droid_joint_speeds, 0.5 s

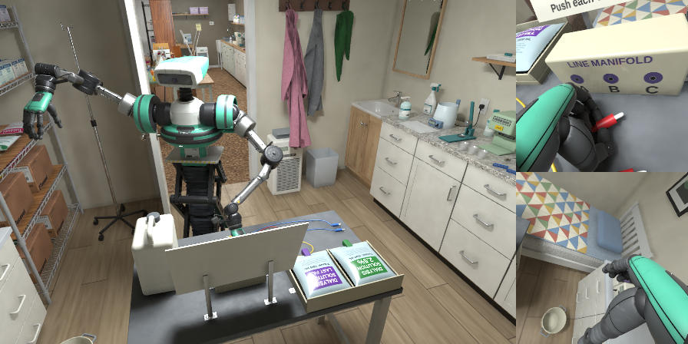R joints -9 124 31 89 114 -71 17, 485 -375 1366, 0 0 -100, 100 0 0, 96, tips 15 -12 123, 21 106 124, 4 106 125, -13 107 122, -28 104 102. L joints 33 50 -63 89 11 -59 116, 518 299 804, 25 -20 -95, -61 -79 1, 2, tips 18 -34 106, 18 -58 108, 6 -44 66, -9 -41 59, -21 -40 53. Torso joints 363. Base. Camera 1503 498 1754, -88 -9 -46, -9 100 -2

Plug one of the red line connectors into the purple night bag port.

[-0.01, 0.01, 0.00, -0.01, 0.00, 0.00, 0.00, 0.00, 0.000, 0.000, 0.000, 0.000, 0.000, 0.000, 0.000, 0.000, 0.000, 0.000, 0.000, 0.000, 0.000, 0.000, 0.000, -0.10, 0.48, 0.30, 0.20, 0.75, -0.19, 0.27, 1.00, 0.001, -0.003, -0.001, 0.002, 0.002, -0.001, 0.000, -0.002, -0.009, -0.002, -0.002, -0.003, -0.001, -0.003, -0.004, -0.001, 0.000, 0.000, 0.000]
